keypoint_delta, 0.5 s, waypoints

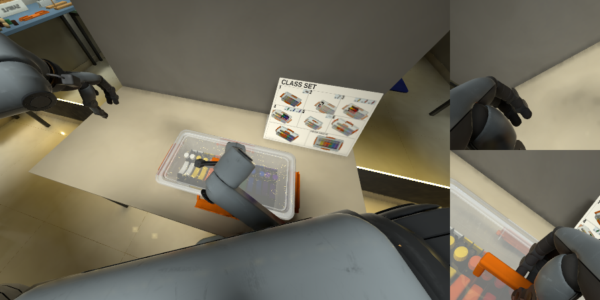R 14 497 278, -9 100 4, 22 -2 97, 13, tips 16 31 123, 25 61 124, 6 61 125, -14 43 56. L -362 318 375, -1 100 2, -1 2 -100, 44, tips 17 -17 123, 26 -77 125, 6 -77 124, -13 -40 66. Base. Camera 659, 0 83 56, 100 0 0

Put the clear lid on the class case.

R500507500503499513497500487t504529488i499484494m500485492r500500500 L500500500500500495500500504t500499500i500500500m500500500r500500499 B500500500
